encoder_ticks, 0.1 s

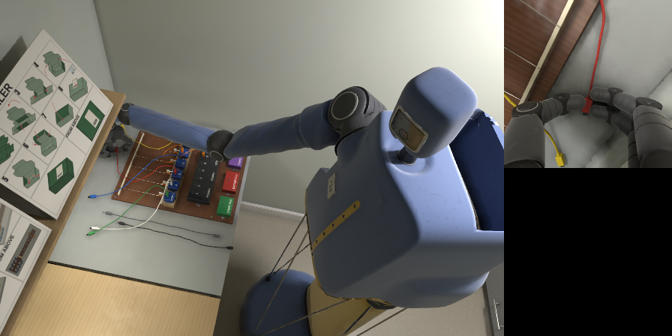R joints 38 17 21 46 -23 -89 -21, 890 -602 2, -4 3 -100, 96 29 -3, 5, tips 0 -15 158, 15 12 160, -15 13 159. Torso joints 933. Base. Camera 511 478 1557, -13 -54 -83, -99 5 12
2476,2241,2285,2574,1788,1034,1813,5,0,-15,158,15,12,160,-15,13,159,933,0,0,2048

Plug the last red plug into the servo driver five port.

2475,2240,2288,2580,1786,1028,1813,0,0,-11,156,15,8,158,-15,11,159,933,0,0,2048
